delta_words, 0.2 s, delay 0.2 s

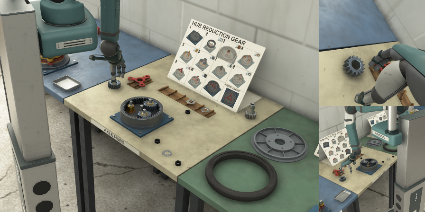R -155 1017 1816, 2 100 -1, 28 0 96, 66, tips 15 6 124, 24 88 126, 6 87 125. Base. Camera 1084, 2 54 84, 100 -3 0

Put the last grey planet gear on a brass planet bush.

R left 22 down 16 away 43 ccw 5t500500500i500500500m500500500
